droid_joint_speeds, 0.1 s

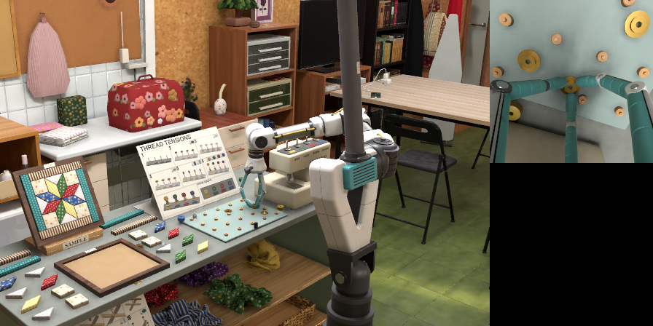R joints 104 48 -104 102 91 -79 63, 636 -245 783, 1 0 -100, 99 -16 1, 16, tips 0 -14 198, 12 7 199, -14 8 199. Torso joints 238. Base. Camera -893 1388 1717, 66 -68 -32, -71 -70 1

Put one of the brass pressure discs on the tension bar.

[0.11, 0.03, 0.07, 0.03, 0.09, -0.13, -0.01, 0.99, 0.000, 0.000, 0.000, 0.000, 0.000, 0.000, 0.000, 0.000, 0.000, 0.001, 0.000, 0.000, 0.00]
